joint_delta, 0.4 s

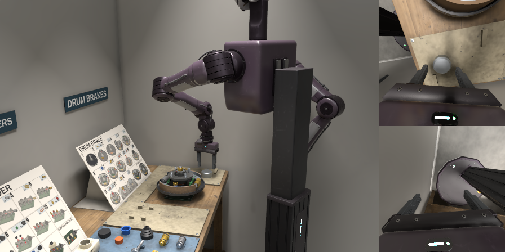R joints -56 1 1 91 0 -35 135, 26 -234 726, 0 -1 -100, -71 71 -1, 110. L joints 73 5 -115 89 -64 -17 -82, 343 -27 918, 0 0 -100, 97 25 0, 70. Torso joints 924. Base. Camera -675 1167 1502, 67 -70 -24, -73 -68 -2

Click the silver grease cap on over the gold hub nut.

L481489485466522498475500 B500500500
